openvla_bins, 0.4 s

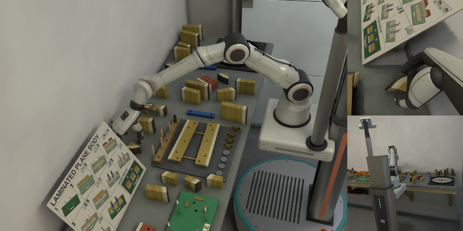R -199 137 1742, 10 73 68, -85 42 -33, 69, tips 21 21 177, 34 111 178, 9 112 178, -14 57 94, -30 55 85. Base. Camera 2164, -9 -73 -68

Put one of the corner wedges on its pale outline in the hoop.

128 128 128 128 128 128 77 128 140 128 128 116 128 128 115 128 128 128 128 128 128 128 128 128 128
